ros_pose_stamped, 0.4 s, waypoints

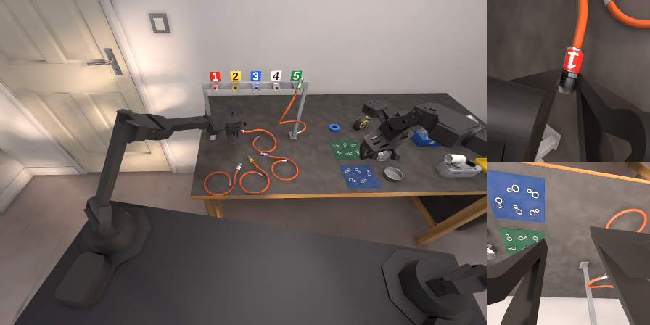R 371 -301 1036, 26 12 -96, -55 83 -4, 40. L 598 159 878, 63 -8 -77, -77 -19 -61, 14. Camera -130 13 1504, 65 11 -75, 16 -99 0
right_pose: {position: {x: 0.3711, y: -0.3005, z: 1.0357}, orientation: {x: -0.288, y: 0.946, z: 0.021, w: 0.145}}
right_gripper: {position: 0.0395}
left_pose: {position: {x: 0.5984, y: 0.1593, z: 0.8779}, orientation: {x: -0.718, y: 0.608, z: -0.284, w: 0.186}}
left_gripper: {position: 0.0135}

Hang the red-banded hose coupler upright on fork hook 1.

right_gripper: {position: 0.0394}
left_pose: {position: {x: 0.5921, y: 0.1456, z: 0.9192}, orientation: {x: -0.533, y: 0.726, z: -0.262, w: 0.346}}
left_gripper: {position: 0.0090}
